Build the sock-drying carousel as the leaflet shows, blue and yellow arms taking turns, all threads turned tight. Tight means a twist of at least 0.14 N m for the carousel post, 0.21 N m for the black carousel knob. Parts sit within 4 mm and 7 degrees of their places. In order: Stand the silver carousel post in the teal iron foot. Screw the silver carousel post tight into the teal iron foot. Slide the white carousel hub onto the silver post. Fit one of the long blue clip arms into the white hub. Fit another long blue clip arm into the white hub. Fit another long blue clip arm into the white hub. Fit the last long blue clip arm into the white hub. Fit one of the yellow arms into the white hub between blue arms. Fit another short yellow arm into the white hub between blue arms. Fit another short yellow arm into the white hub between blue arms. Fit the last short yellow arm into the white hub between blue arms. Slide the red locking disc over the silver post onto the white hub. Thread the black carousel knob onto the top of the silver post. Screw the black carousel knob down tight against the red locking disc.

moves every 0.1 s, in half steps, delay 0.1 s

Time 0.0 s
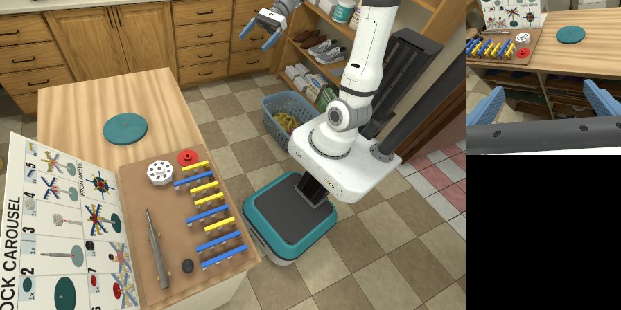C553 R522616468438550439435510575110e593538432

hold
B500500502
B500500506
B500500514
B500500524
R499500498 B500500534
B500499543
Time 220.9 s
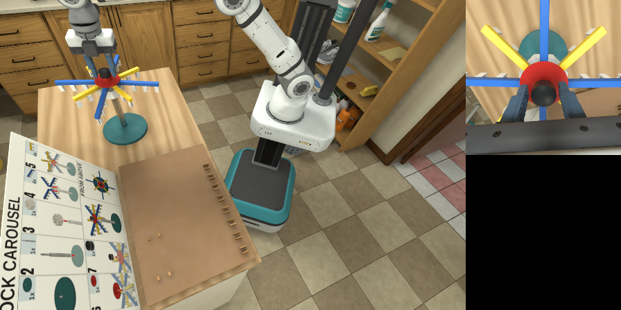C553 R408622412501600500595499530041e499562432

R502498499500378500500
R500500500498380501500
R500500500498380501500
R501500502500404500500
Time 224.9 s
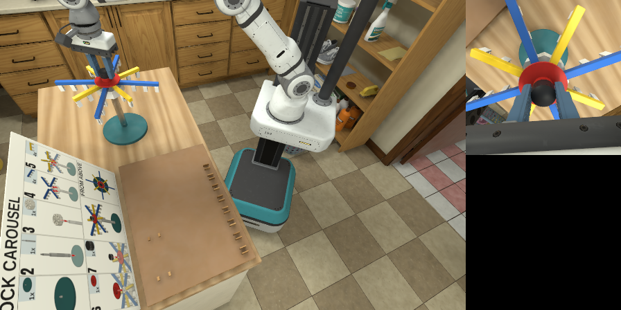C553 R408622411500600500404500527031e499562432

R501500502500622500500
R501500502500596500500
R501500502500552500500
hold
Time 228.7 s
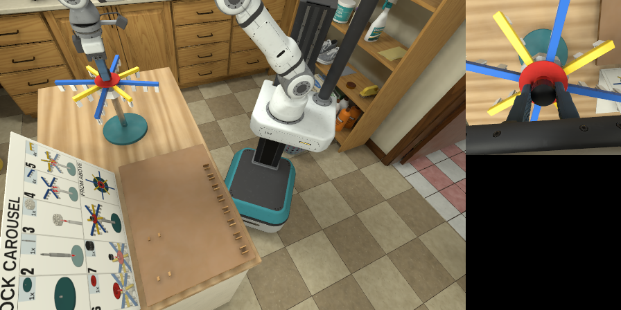C553 R408622411500600500541499409031e499562432

R500502500500596500500
R500502500500608500500
R500502500500610500500
R500502500500612500500
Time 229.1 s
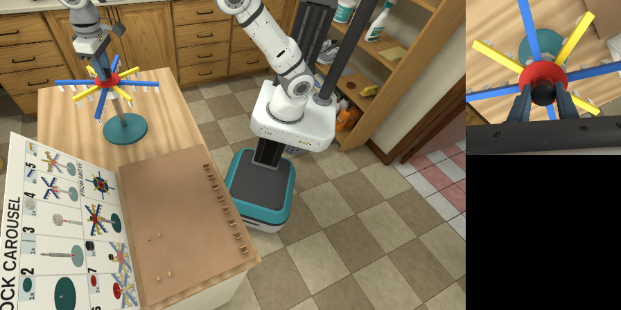C553 R408622411500600500487500401031e499561432

R500502500500612500500
R498502501500610500500
R500502500500610500500
R500504500500610500500
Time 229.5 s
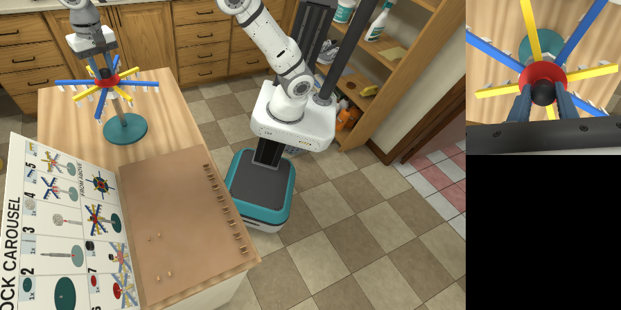C553 R408622411500600500422500438031e499561432

R500504500500612500500
R498504501500612500500
R498504501500590500500
R500504503500550500500
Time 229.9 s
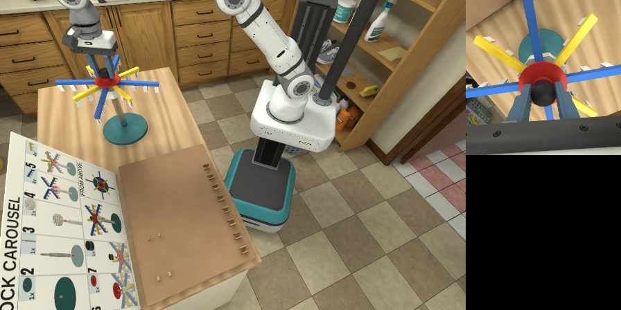C553 R408622411500600500400500508031e499562432

hold
hold
hold
R500504500500504500539
hold
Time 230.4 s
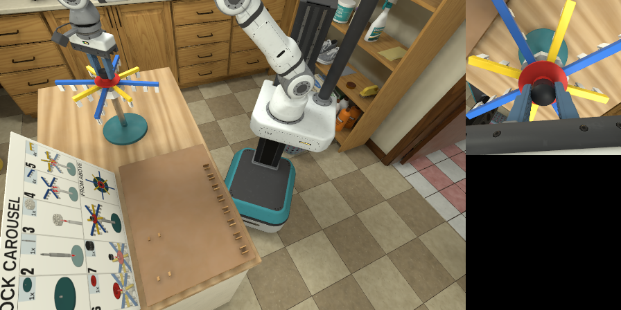C553 R408622412500600500404500528030e499562432

hold
hold
R500498500
hold
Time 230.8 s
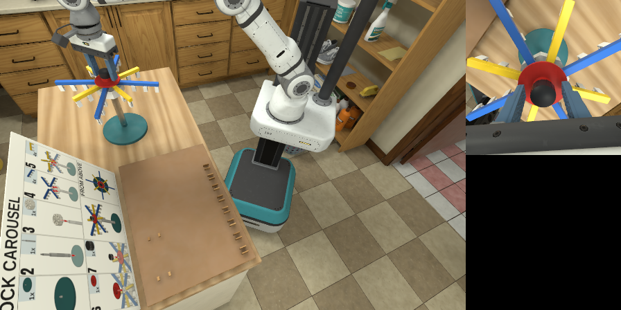C553 R408623412500600500405500530054e499562432

hold
hold
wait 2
R500476500
R500452500498500501500
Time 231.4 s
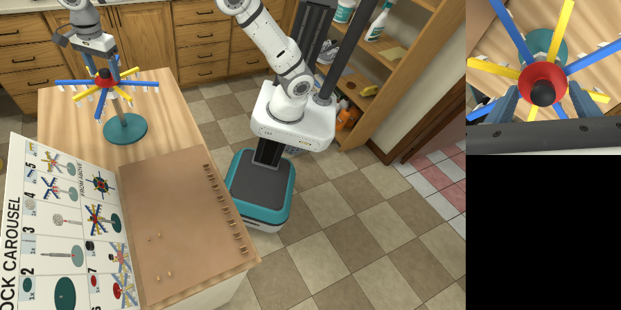C553 R408622412500600500405500530069e499562432

R503430500499500508500
R507426503497500517530
R519428503494498526500
R535440508493498532500
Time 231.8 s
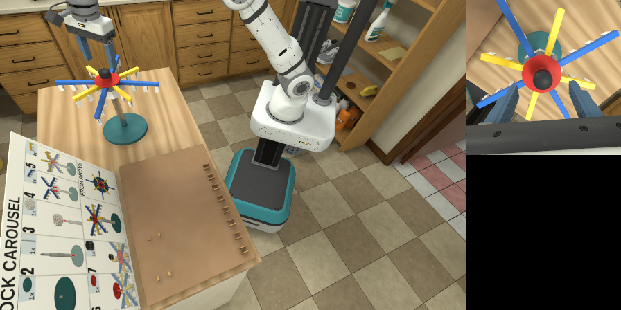C553 R409609412493600499405494530069e502559433

R547450511491500536500
R552458512491500536500
R552464512491500536500
R552466512492500535500
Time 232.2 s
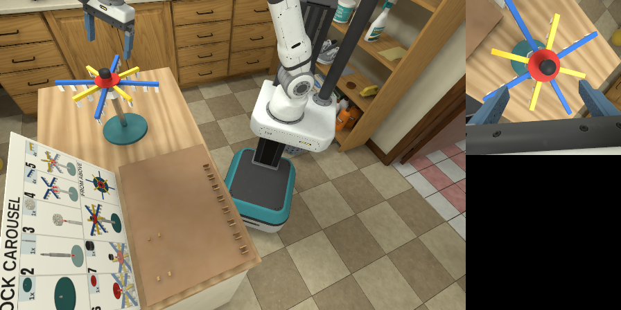C553 R418599414469595493409473530100e524544438

R546470510493500529500
R535476508495500521500
R518488505498500511500
hold
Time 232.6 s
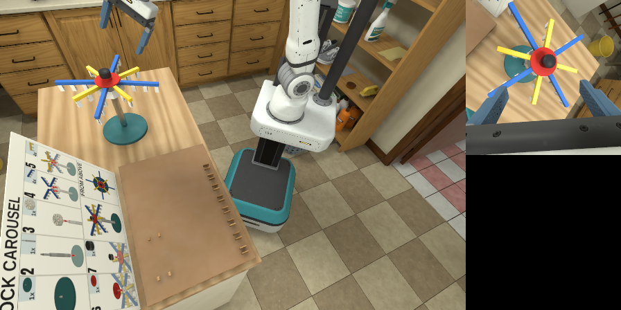C553 R426594416452587489415458532099e544537443

hold
hold
hold
hold
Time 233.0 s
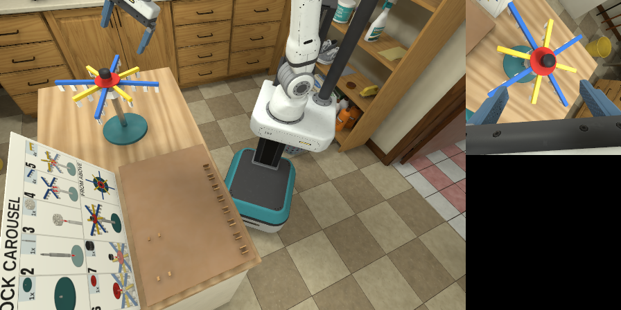C553 R427594416452587489416457532099e546536443

hold
hold
hold
hold
